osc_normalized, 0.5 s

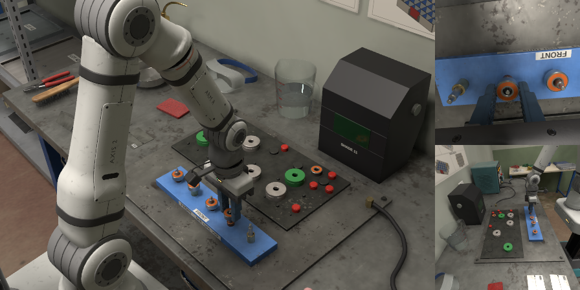R 400 -1 971, 0 0 -100, 11 99 0, 29. Base. Camera -208 -612 1823, 55 57 -61, 69 -72 -5

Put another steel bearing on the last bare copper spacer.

[-0.001, 0.000, -0.090, 0.000, 0.000, 0.000, 0.70, 0.000, 0.000, 0.000]
